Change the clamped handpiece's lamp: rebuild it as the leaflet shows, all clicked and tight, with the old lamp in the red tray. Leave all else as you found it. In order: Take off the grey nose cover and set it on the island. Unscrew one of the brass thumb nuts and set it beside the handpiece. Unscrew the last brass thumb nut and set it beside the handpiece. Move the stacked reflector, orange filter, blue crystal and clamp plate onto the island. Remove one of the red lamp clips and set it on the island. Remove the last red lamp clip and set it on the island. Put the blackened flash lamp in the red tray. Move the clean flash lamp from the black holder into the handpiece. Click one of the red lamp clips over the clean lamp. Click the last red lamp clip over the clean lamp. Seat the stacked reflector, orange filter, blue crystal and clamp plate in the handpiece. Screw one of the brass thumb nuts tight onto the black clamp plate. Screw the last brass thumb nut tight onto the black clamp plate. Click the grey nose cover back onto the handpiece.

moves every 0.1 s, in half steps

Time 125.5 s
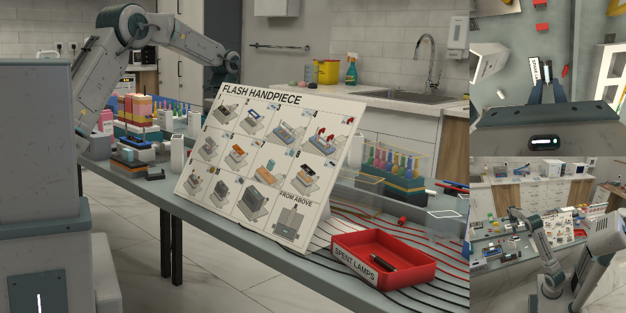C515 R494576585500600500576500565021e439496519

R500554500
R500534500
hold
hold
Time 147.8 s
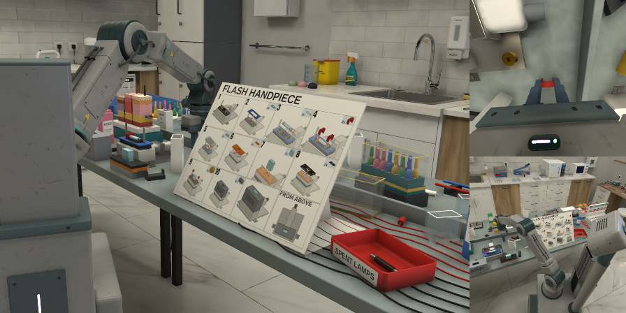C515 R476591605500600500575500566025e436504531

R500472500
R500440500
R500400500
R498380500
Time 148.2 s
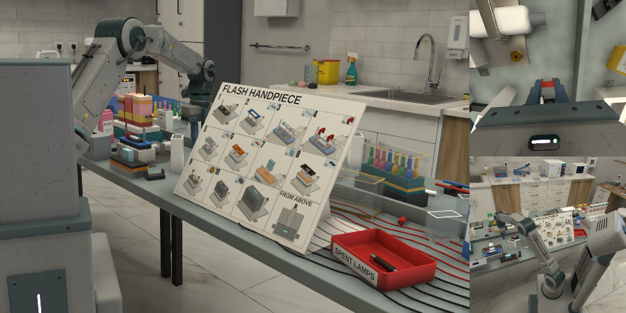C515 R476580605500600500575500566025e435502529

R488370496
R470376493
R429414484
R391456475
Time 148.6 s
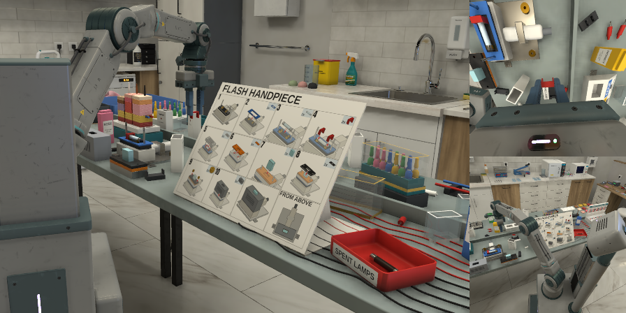C515 R472558604500600501575500566025e431496524

R365486470
R363498470
R371512470
R385528473
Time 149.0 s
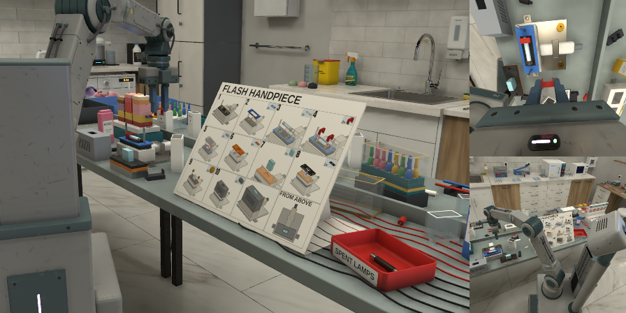C515 R443556598500600500575500566025e418486513

R421550482500502500500
R460568491
R486566496
R496550498
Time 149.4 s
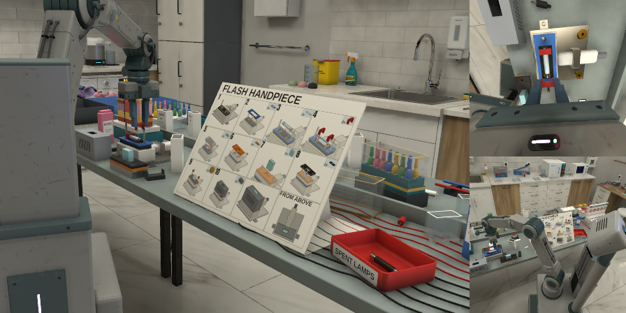C515 R432567595500600500576500565025e414485511

R500528500
hold
hold
hold
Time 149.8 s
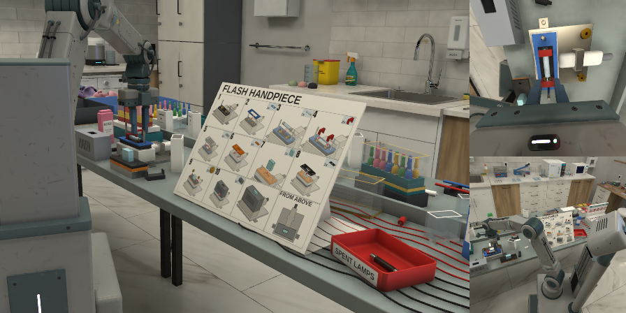C515 R432571595500600501576500565025e415485512

R500500500
R502504500
R502508498
R502510498
R500510500
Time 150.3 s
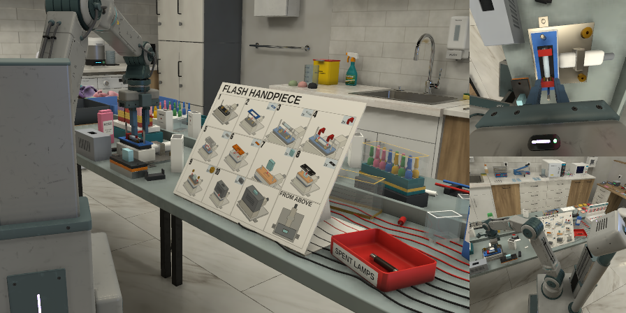C515 R432572595500600500576500565025e415486513

R500512500
R500512500
R500512500
R500512500
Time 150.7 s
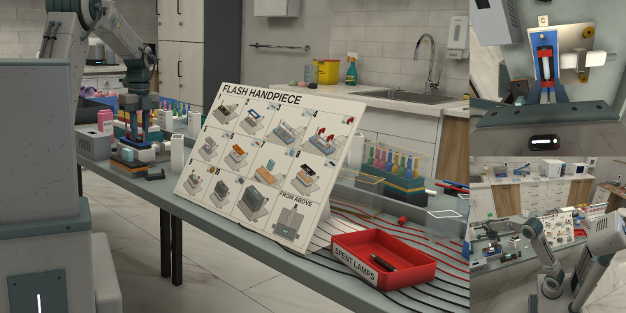C515 R432575595500600501576500565025e415486513

R500514500
R500512500
R500512500
R500500500
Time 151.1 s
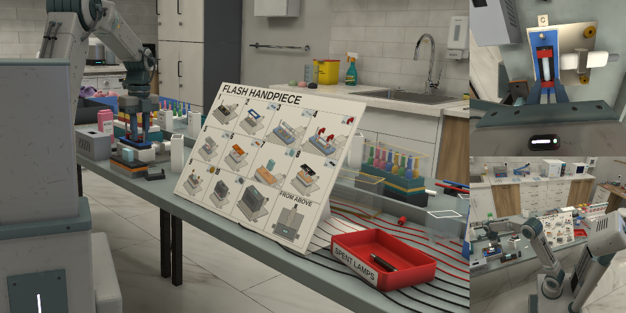C515 R432576595500600501576499565025e415486514

hold
hold
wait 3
R500502500
R500508500
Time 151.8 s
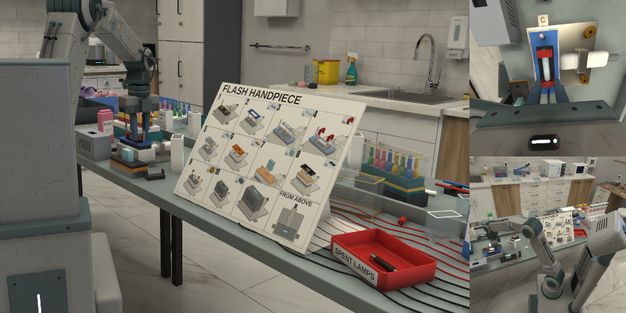C515 R432576595500600501576500565025e415486514

R500512500
R500516500
R500522500
R500526500
R500532500
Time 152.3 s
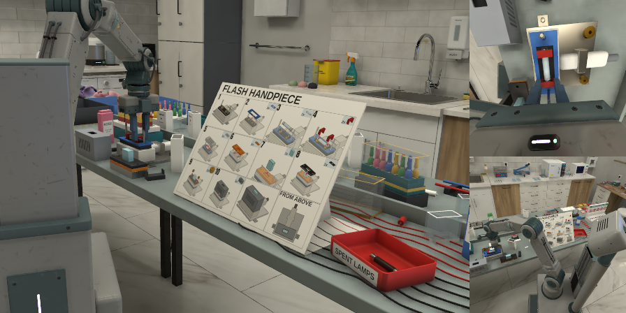C515 R432576595500600502576499565025e415486514

R500536500
R500540500
R500502502498500500500
hold
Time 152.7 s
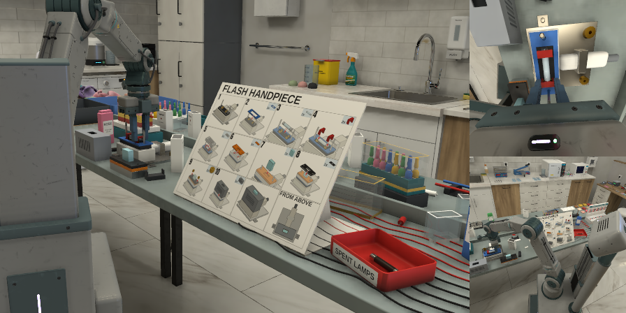C515 R432576595500600501576499565025e415486514

hold
hold
hold
hold
R500500500498500500500
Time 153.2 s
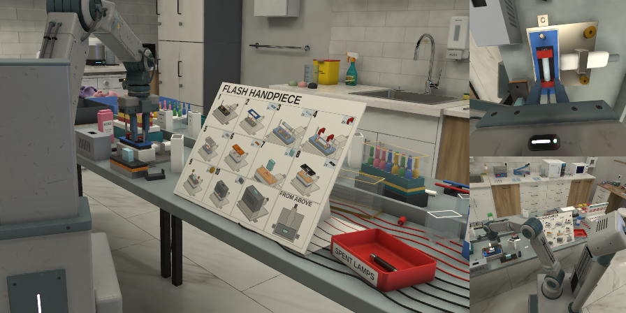C515 R432576595500600501576499565025e415486514

R500498500
hold
hold
hold
R500498500498500500512
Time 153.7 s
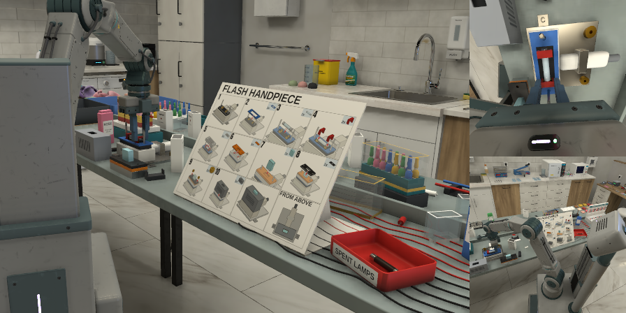C515 R432576595500600500576500565026e415486514

hold
hold
R500500500500500500500
R500486500
R500462498
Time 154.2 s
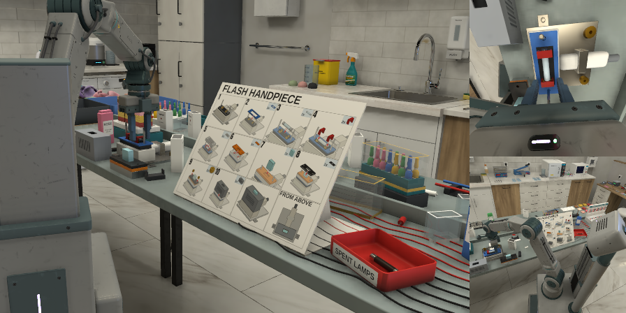C515 R432576595500600500576500565037e415486514

R500434490
R497410474
R494418444
R489448406
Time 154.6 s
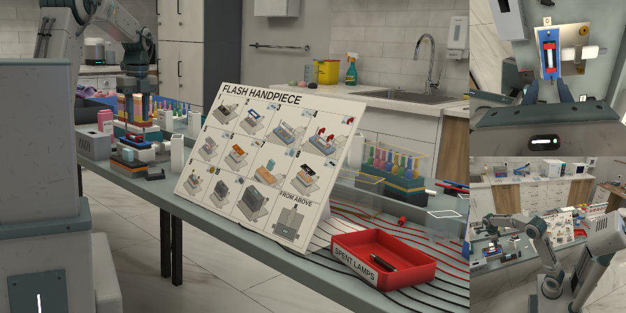C515 R432560590500600500576500565037e413482505

R487492386500500500525
R485524390
R490548420
R495566456
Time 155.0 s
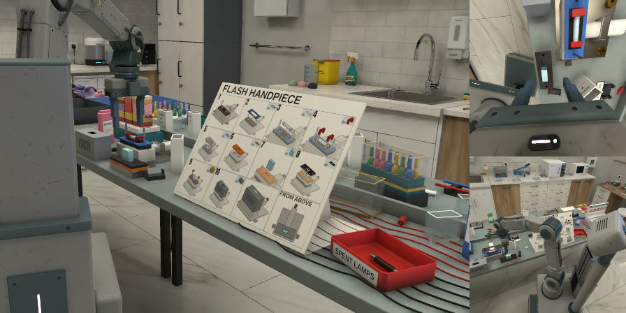C515 R429561571500600501576499565062e410477487

R498566484
R498556496
R500536500
hold
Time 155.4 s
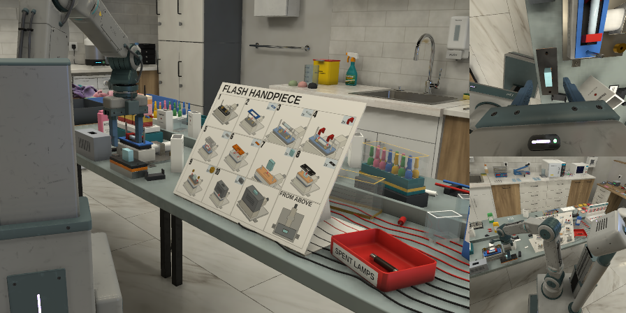C515 R429574567500600500576500565062e411477489

hold
hold
hold
R500528500
R502554500
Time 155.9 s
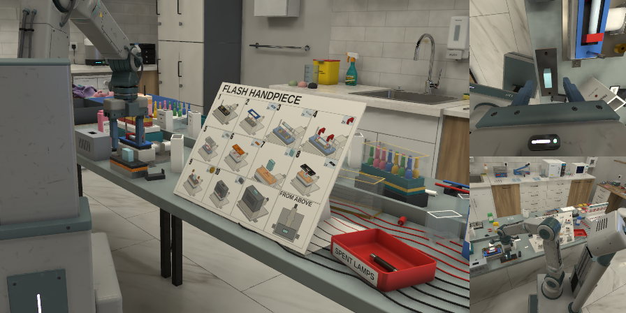C515 R429574567500600500576500565062e411477490

R502572500
R502568502
R500556500
R500542500
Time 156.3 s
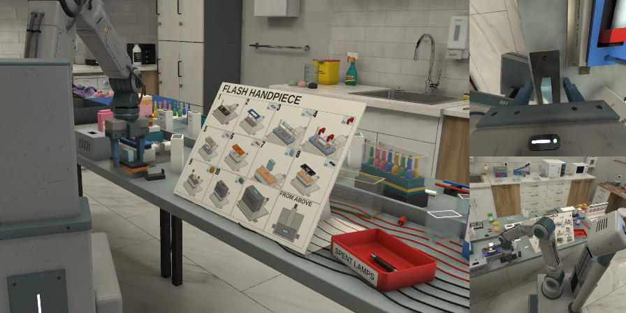C515 R429589567500600500576500565062e412479497

R500522500
hold
hold
R500500500500500500474
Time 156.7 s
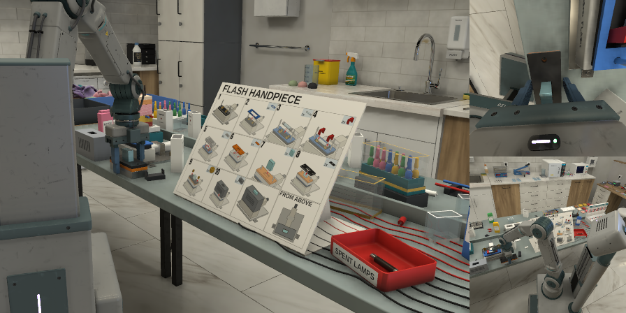C515 R429592567500600500576500565062e413480499

R500500500
hold
hold
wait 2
R500474500
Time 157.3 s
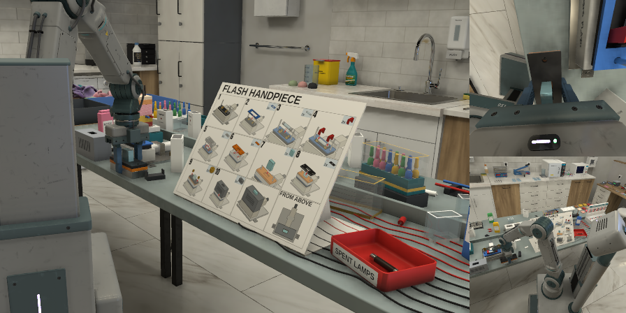C515 R429592567500600500576500565048e413480499

R500442500
R500404500500500500500
R500382502
R498368508
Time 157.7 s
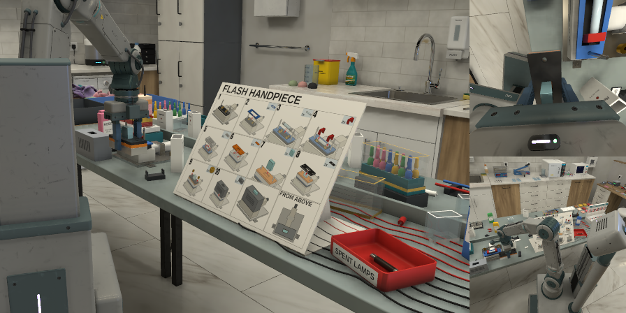C515 R429573567500600500576500565048e411477491

R497372522
R494406560
R489446602
R486482624
